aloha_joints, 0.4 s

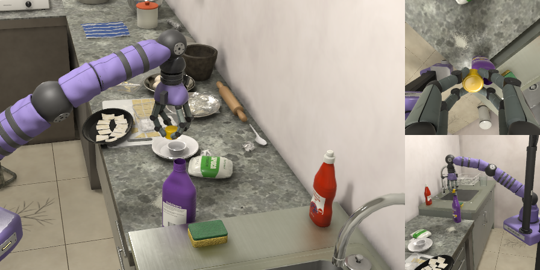R joints -33 51 53 38 140 -102 -121, 466 462 314, 1 0 -100, 100 7 1, 13, tips 21 -12 145, 18 17 145, -18 15 145, -18 -14 145. Torso joints 528. Camera 1230 -790 1126, -41 77 -49, 87 49 3
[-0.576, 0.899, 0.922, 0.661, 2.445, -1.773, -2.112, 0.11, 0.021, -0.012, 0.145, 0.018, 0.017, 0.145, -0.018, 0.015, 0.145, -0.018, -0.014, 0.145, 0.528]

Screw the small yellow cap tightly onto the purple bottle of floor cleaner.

[-0.541, 0.942, 0.926, 0.523, 2.398, -1.841, -2.358, 0.00, 0.017, 0.006, 0.136, 0.020, -0.012, 0.131, -0.016, -0.011, 0.132, -0.016, 0.013, 0.131, 0.528]
